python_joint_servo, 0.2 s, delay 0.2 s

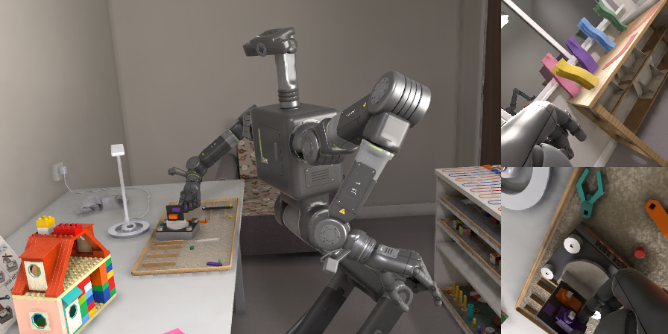R joints 100 112 -132 101 -35 49 -112, 274 -428 112, 50 86 -3, 7 -8 -99, 3, tips 16 34 124, 16 59 125, 7 45 63, -10 43 56, -22 42 51. L joints 8 119 -62 126 62 -89 158, 46 622 170, -37 25 -89, 52 -74 -42, 35, tips 15 -12 124, 15 -81 125, 7 -44 74, -10 -41 66, -22 -39 60. Torso joints 284. Base. Camera 665 1323 696, -35 -90 -24, -92 38 -7
right.servo_j([1.740, 1.962, -2.311, 1.764, -0.617, 0.859, -1.962])
right.gripper.move(0.003)
right.move_thumb(0.016, 0.034, 0.124)
right.move_index(0.016, 0.059, 0.125)
right.move_middle(0.007, 0.045, 0.063)
right.move_ring(-0.010, 0.043, 0.056)
right.move_little(-0.022, 0.042, 0.051)
left.servo_j([0.135, 2.077, -1.084, 2.198, 1.089, -1.559, 2.754])
left.gripper.move(0.035)
left.move_thumb(0.015, -0.012, 0.124)
left.move_index(0.015, -0.081, 0.125)
left.move_middle(0.007, -0.044, 0.074)
left.move_ring(-0.010, -0.041, 0.066)
left.move_little(-0.022, -0.039, 0.060)
torso.move(0.284)
base.move(0.000, 0.000, 0.000)

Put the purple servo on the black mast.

right.servo_j([1.730, 1.954, -2.300, 1.774, -0.631, 0.851, -1.949])
right.gripper.move(0.000)
right.move_thumb(0.017, 0.054, 0.116)
right.move_index(0.020, 0.038, 0.117)
right.move_ring(-0.010, 0.043, 0.055)
right.move_little(-0.021, 0.041, 0.051)
left.move_middle(0.006, -0.044, 0.073)
left.move_ring(-0.010, -0.041, 0.065)
left.move_little(-0.021, -0.039, 0.060)
